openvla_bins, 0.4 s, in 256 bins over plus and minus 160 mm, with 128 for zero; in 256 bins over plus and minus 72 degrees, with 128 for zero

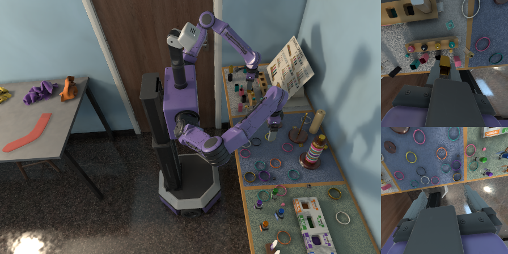R 365 12 1188, 9 64 77, 4 77 -64, 94. L 374 -259 1609, 9 64 76, -27 75 -60, 24. Base. Camera 1263, -9 -64 -77

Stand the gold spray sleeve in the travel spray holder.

128 128 128 128 128 128 255 169 63 177 127 121 120 2 128 128 128
